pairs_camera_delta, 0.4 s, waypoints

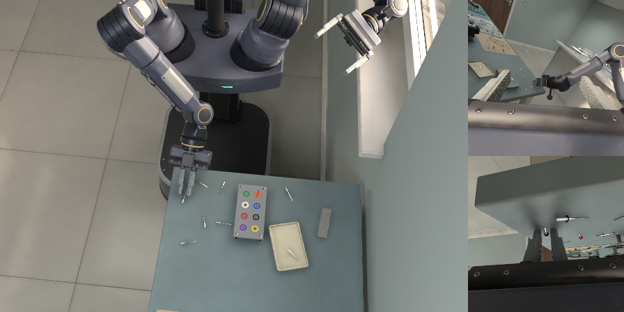R -137 97 1549, -17 97 19, 98 19 -9, 14. L 258 -268 1424, -74 60 -30, -62 -78 -2, 110. Camera 1396, 2 -51 -86

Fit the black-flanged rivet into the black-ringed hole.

R: position x=+0 y=+1 z=+2 rotation rx=+0.0 ry=+0.0 rz=+0.1 grip=-5 | L: position x=+0 y=+0 z=+0 rotation rx=-0.1 ry=+0.0 rz=-0.1
